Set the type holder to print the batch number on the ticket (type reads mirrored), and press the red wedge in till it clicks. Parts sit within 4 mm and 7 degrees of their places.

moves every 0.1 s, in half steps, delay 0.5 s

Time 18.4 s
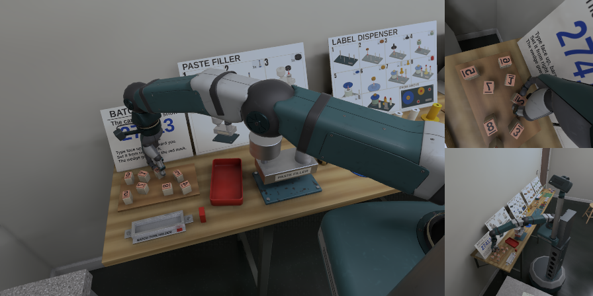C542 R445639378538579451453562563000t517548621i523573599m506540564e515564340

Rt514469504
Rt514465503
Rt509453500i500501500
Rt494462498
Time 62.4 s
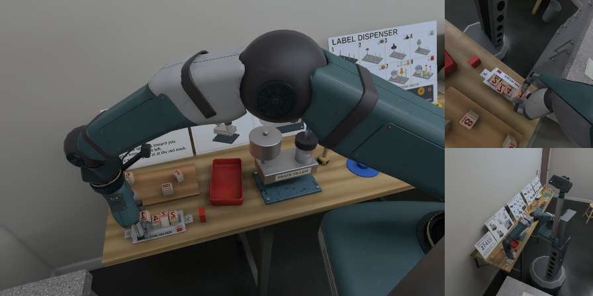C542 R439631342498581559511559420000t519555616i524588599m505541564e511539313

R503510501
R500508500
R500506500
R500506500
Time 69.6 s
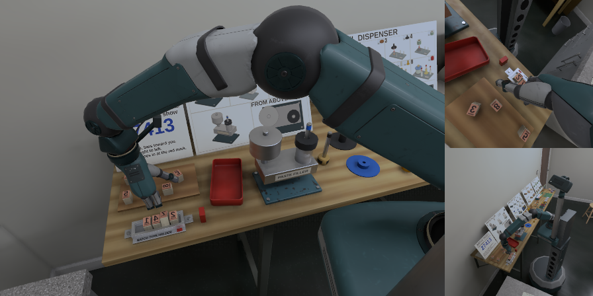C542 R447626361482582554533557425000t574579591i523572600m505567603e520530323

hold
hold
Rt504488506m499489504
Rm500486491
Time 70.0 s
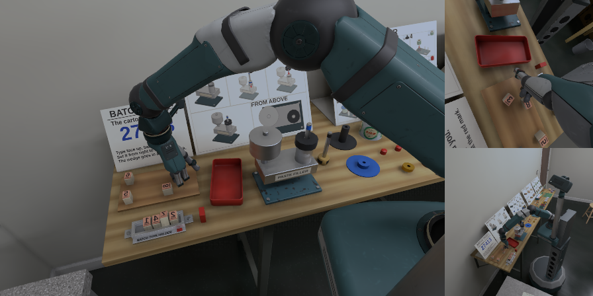C542 R454628376464580547549560437000t565595580i523570599m505572605e524528329

Rt515479509m500485489
Rt528459508m501486488
Rt526458507m500489487
Rt515461505m501491487
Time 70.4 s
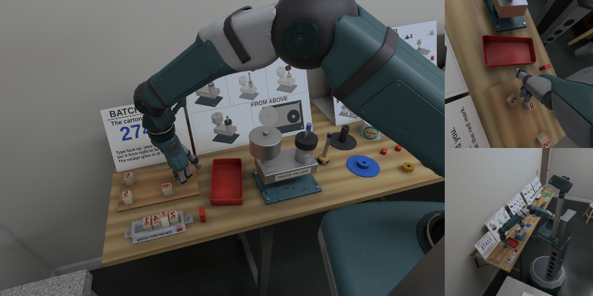C542 R454628377463580547550560437000t565593582i523570599m505570607e524528329

Rt503465506m500492486
Rt497468507m500495486
Rt494469505m500496486
Rt488467505m500497487
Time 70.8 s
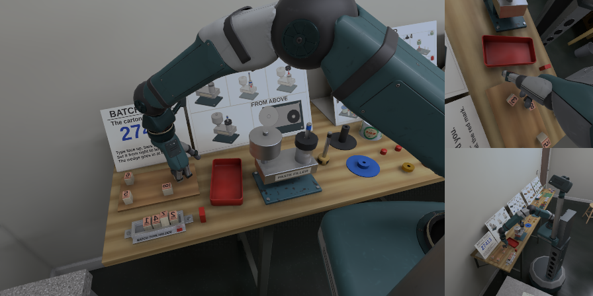C542 R454628377463580547550560437000t591555593i523570599m505551592e524528329

Rt485475506m500497490
Rt484484507
Rt481492509
Rt478495510
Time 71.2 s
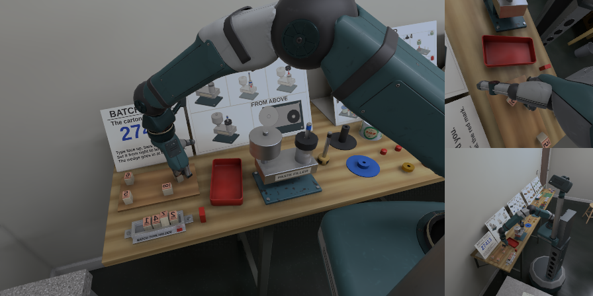C542 R454628377463580547550560437027t592514601i523570599m505543574e524528329

Rt477497509
Rt477499507
Rt477500506
Rt475500504
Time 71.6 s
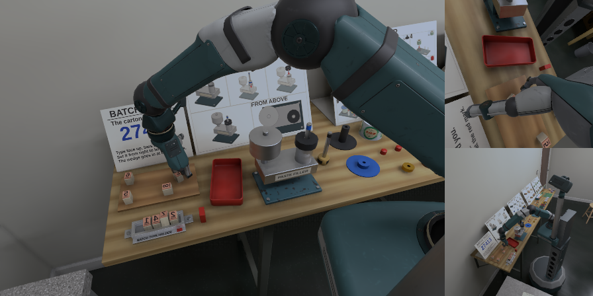C542 R454628377463580547550560437051t572489610i523570599m505540564e524528329

Rt473501503
hold
hold
R500522500
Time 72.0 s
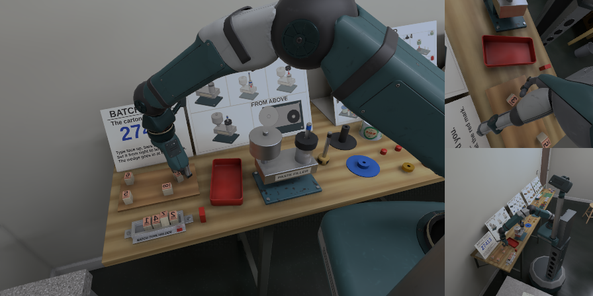C542 R454628377463580547550560437054t542486620i523570599m505540564e524528329

R499544498501500502500
R499548498
R500536500
R501526502
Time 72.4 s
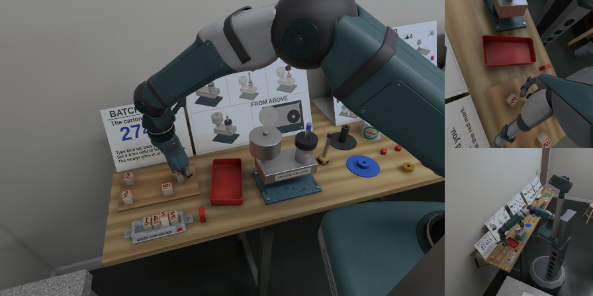C542 R454628377463580547550560437053t516488623i523570599m505540564e524528329

R501522502
R498514501
hold
hold
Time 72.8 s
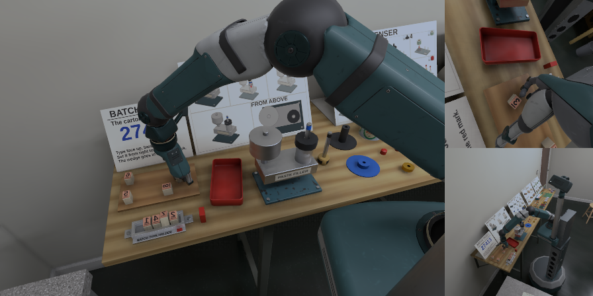C542 R454637377463580547549560437053t516488623i523570599m505540564e522532330

hold
Rt500519501
Rt499529503
Rt499541502
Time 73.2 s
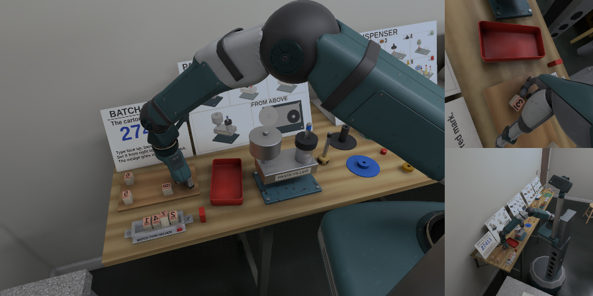C542 R454640377463580547549560437053t516488623i523570599m505540564e521534331

Rt501540499
Rt502530497
Rt502520496
Rt501508498
Rt500498500
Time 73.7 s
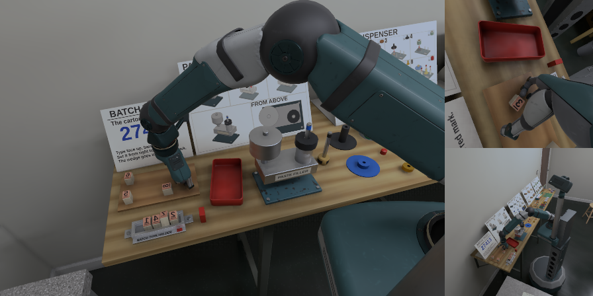C542 R454640377463580547549560437025t514515626i523570599m505540564e521534330

Rt500492501
Rt500489501
Rt501496500
Rt501511497
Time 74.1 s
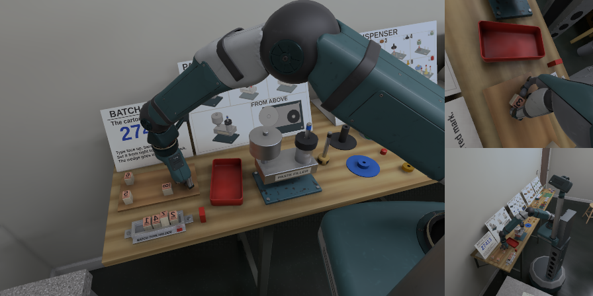C542 R454640377463580547549560437001t515540624i523571599m505541563e521534330

Rt502519495
Rt503519494
Rt502517494
Rt503514495
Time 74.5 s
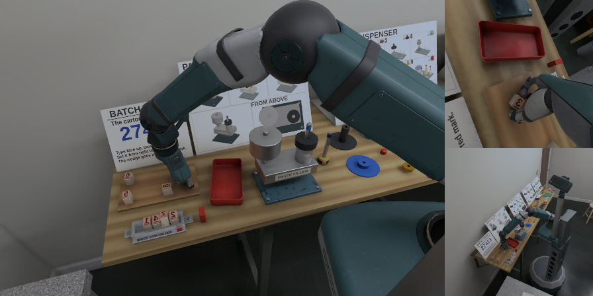C542 R454640377463580547549560437009t515531625i523570599m505540564e521534330

hold
Rt502511496
hold
R502496499t502510496
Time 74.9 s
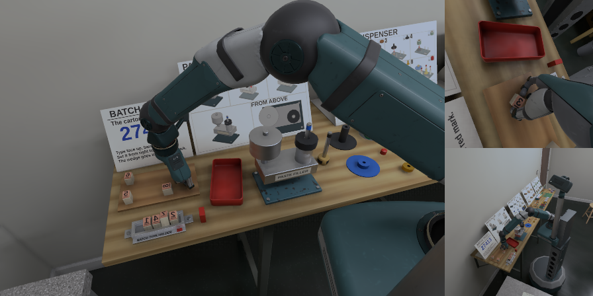C542 R454640377463580547549560437000t516542623i523572599m505540564e521533330

R500472500
R499444498500504500500
R493438488500526500500
R488452473500550500500
R480478463499572498500
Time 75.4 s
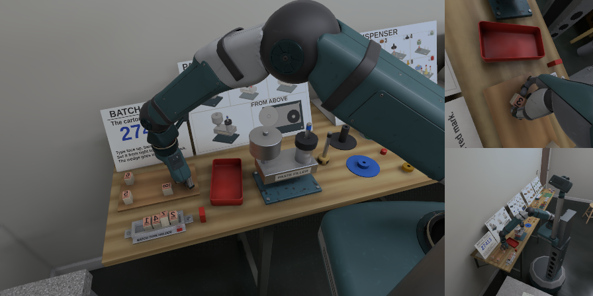C542 R454639377463580547549560437000t516542623i523573599m505540564e522533330

R480492461499582498500
R480500461499586498500
R478502462500586500500
R478502462499588498500
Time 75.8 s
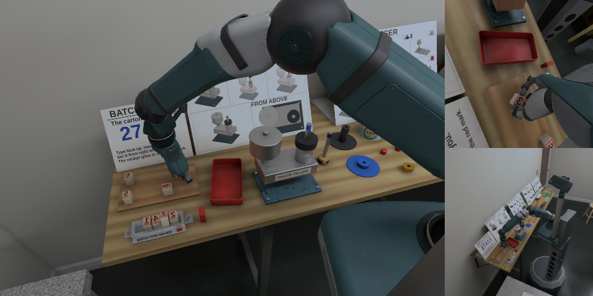C542 R453630375468580551541560432000t516542623i523573600m505540564e523529328

R480502466501588497500
R481502467501586497500
R481502469502586499500
R481500469502586499500
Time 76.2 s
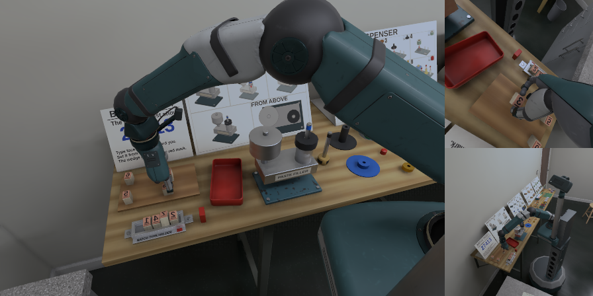C542 R450628368502580560499560420000t516542623i523573600m505540564e519533325

R482500471502588499500
R483500473502588499500
R485502472502586499500
R485502472502586499500
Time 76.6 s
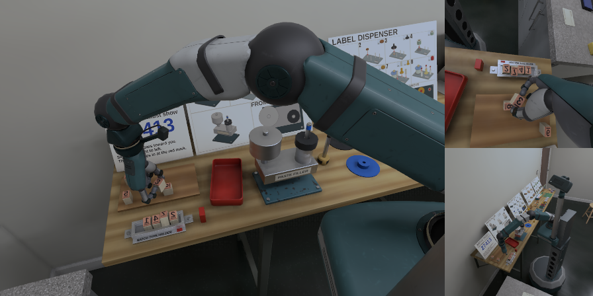C542 R447628360538580547453561435000t516542623i523573600m505540564e514540323

R488502473502586499500
R491500473502586499500
R491500473501586497500
R491500471503588496500
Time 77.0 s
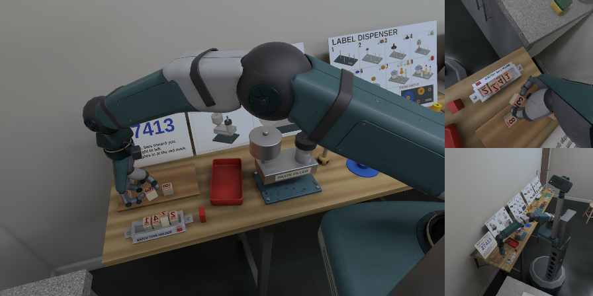C542 R444628353559579517425562475000t516542623i523573600m505540564e512544323

R491502471504588498500
R493500470504588498500
R495500469504586498500
R494500467504584498500
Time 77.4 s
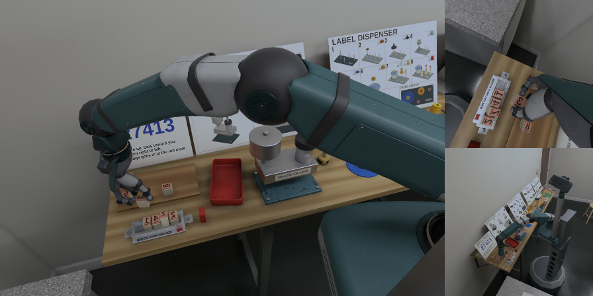C542 R442629346560578481426563523000t516542623i523573600m505540564e512543322

R495502469504578498500
R497508477504560498500
R497516486502538499500
R498514492502518499500
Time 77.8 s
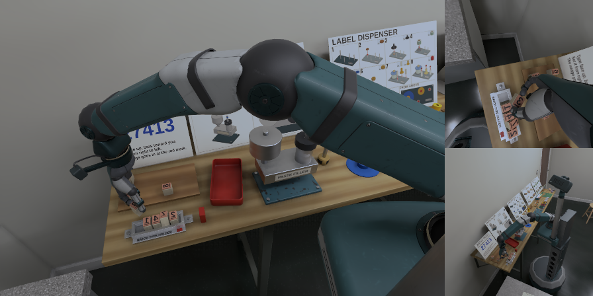C542 R439629339540577451455563563000t516542623i523573600m505540564e513539320

hold
hold
R501498502500500500500
hold
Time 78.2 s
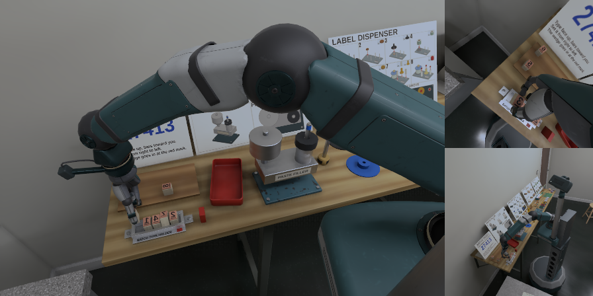C542 R437630333513578439490562578000t516542623i523573600m505540564e514536317

R500500500
hold
hold
hold
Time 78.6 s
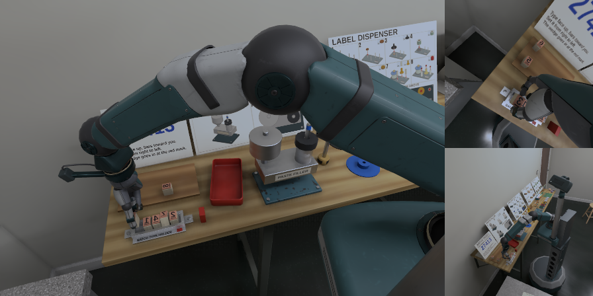C542 R437632332510578439494562578000t516542623i523573600m505540564e514536317

R503502501
R503506501501502502500
R503510501502502504500
R503510501
R505510502
R505510502
R505510502
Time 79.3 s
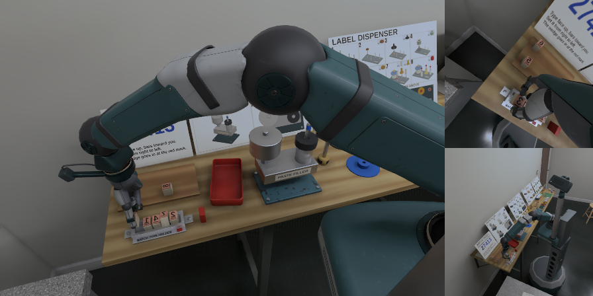C542 R437632332510578439495562578000t516542623i523573600m505540564e514536317

R503508501
R502508499
R500506500
R500506500
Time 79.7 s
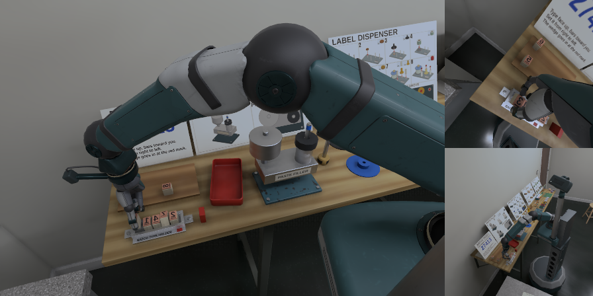C542 R438634332509579439494561579000t516542623i523573600m505540564e514536317

hold
R500504500
R500506500
R500508500
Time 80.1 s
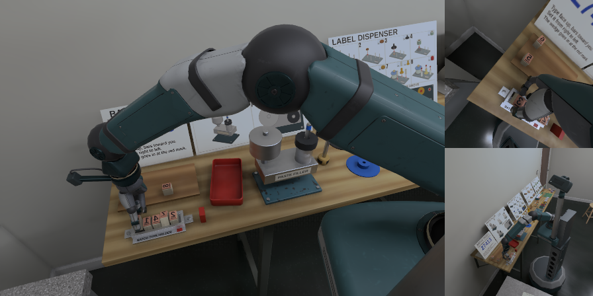C542 R438636332509579439494561579000t516542623i523573600m505540564e514536317

R500508500
R502508499
R502508499
R502508499
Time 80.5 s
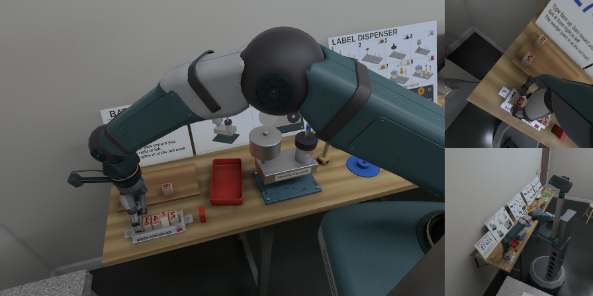C542 R438637332509579439494561579000t516542623i523573600m505540564e513537317

hold
hold
hold
Rt512481502i500499500
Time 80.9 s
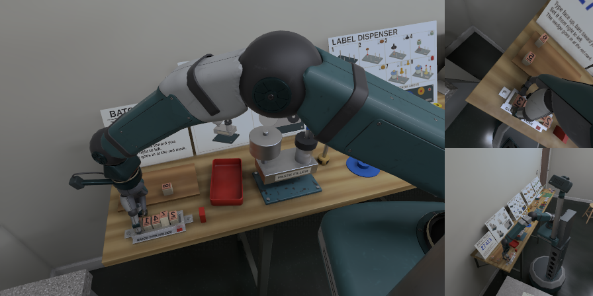C542 R438639332509579439494561579000t516542623i523573600m505540564e513538317

Rt515469501
Rt515460500
Rt506455496i500501500
Rt496467496
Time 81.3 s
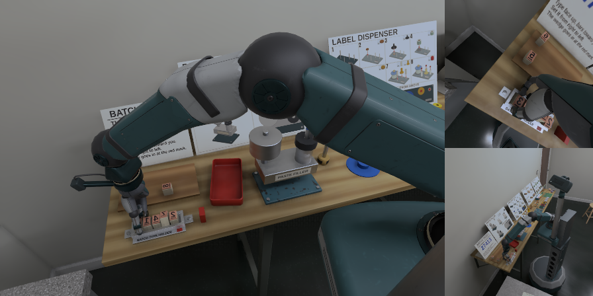C542 R438640332509579439494561579000t516542623i523573599m505540564e513538317

Rt491479496
Rt489495499
Rt491502501
Rt493504501
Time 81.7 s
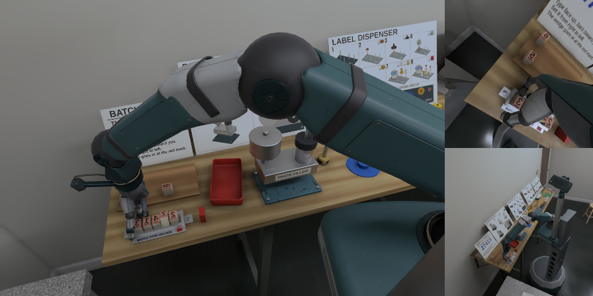C542 R438640332509579439494561579033t531509625i523572599m505540564e513538317

Rt496503501
Rt498502501
Rt499501501
R502498504
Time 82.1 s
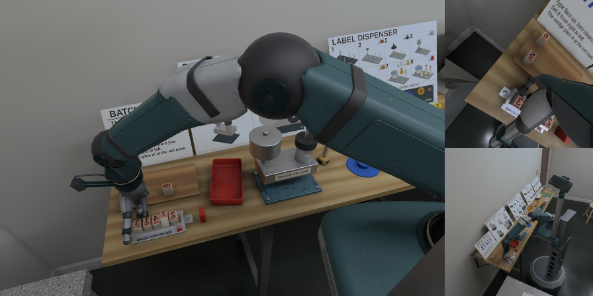C542 R438640332509579439494561579059t521483621i523573599m505540564e513538317

R507496514
R518494526
R534494525500500500500
R548498518t499500500
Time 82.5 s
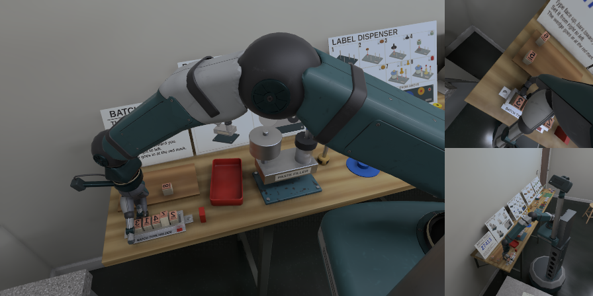C542 R438640332509579439494561579055t516487623i523573599m505540564e513538317

R554500512
R553500511
R541500505
R529500499
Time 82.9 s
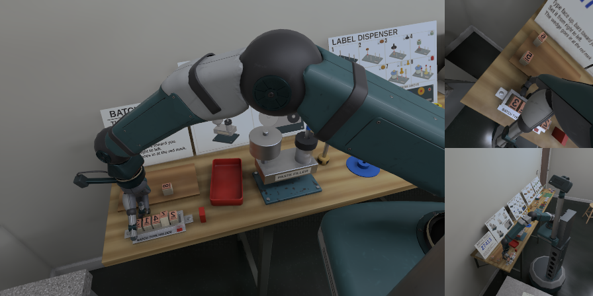C542 R440639336509579439494561579054t516487623i523573599m505540564e515536319

R514500493
R506500490
R503500489
R503500489
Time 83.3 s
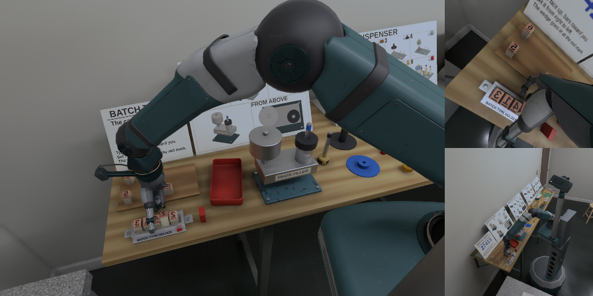C542 R451639338508579439494561579054t515487623i523573599m505540564e520529320

hold
R501500497
hold
hold
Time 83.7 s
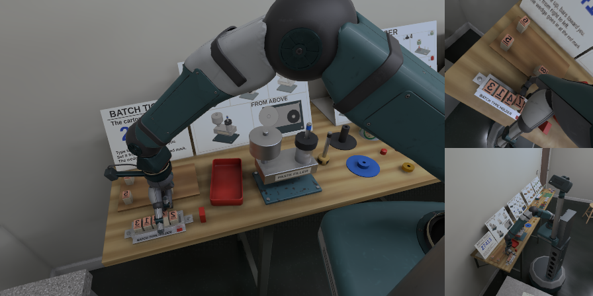C542 R454639337509579439494561579054t515488623i523573599m505540564e521527320

R500470500
R504444500
R527430504501498502500
R555440510
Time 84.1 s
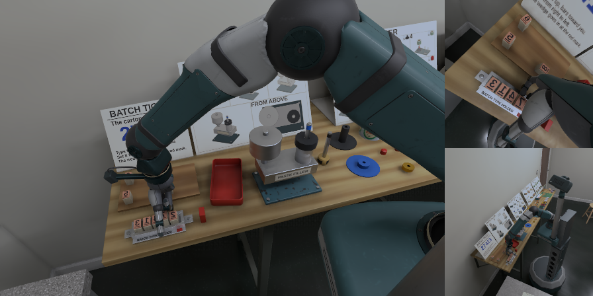C542 R454639336509579439494561579054t515488623i523573599m505540564e521527319

R581464516501496502500
R595490518501496502500
R584502514502496504500
R559502510
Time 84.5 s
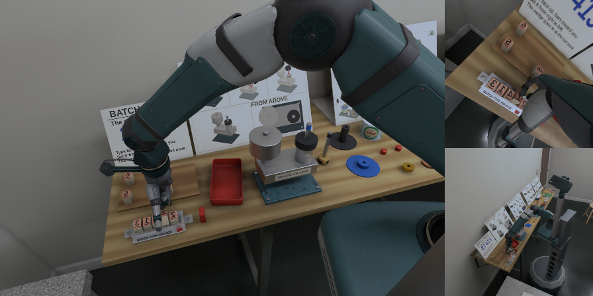C542 R456630336509579439494561579054t515488623i523573599m505540564e525521318

R530502505
R510502502
hold
hold
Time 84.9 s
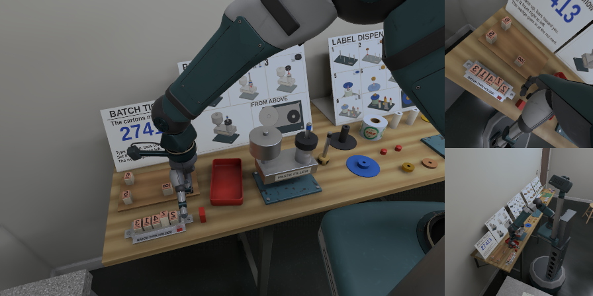C542 R473626339508580440490560579054t515488623i523573599m505540564e536510318

hold
hold
hold
R503518501500498500500
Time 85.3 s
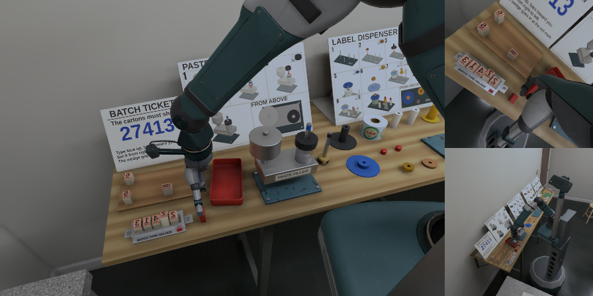C542 R477626340508580440490560579054t515488623i523573599m505540564e539509318

R504538503500496500500
R505548504500494500500
R504546503
R503538501
R500526500501500502500
R501520497
